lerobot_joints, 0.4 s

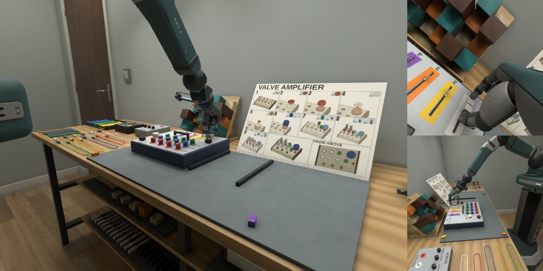R joints 23 57 85 -1 5, 692 -243 80, 6 3 -100, 89 -45 4, 19, tips 15 22 124, 16 67 126, 6 45 64. Torso joints 700. Base. Camera -104 -406 266, 94 23 -23, 24 -97 -1
{"j1.pos": 22.6, "j2.pos": 56.9, "j3.pos": 84.7, "j4.pos": -1.0, "j5.pos": 5.0, "grip.pos": 20, "thumb_x.pos": 15.2, "thumb_y.pos": 21.6, "thumb_z.pos": 124.1, "index_x.pos": 15.5, "index_y.pos": 66.7, "index_z.pos": 125.6, "middle_x.pos": 6.2, "middle_y.pos": 44.7, "middle_z.pos": 63.6, "t1.pos": 699.6, "forward.pos": 0.0, "left.pos": 0.0, "turn_left.pos": 0.0}

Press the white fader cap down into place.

{"j1.pos": 22.6, "j2.pos": 56.3, "j3.pos": 84.9, "j4.pos": -0.6, "j5.pos": 5.0, "grip.pos": 19, "thumb_x.pos": 15.3, "thumb_y.pos": 23.8, "thumb_z.pos": 124.1, "index_x.pos": 15.6, "index_y.pos": 69.4, "index_z.pos": 125.6, "middle_x.pos": 6.2, "middle_y.pos": 44.9, "middle_z.pos": 72.2, "t1.pos": 699.6, "forward.pos": 0.0, "left.pos": 0.0, "turn_left.pos": 0.0}
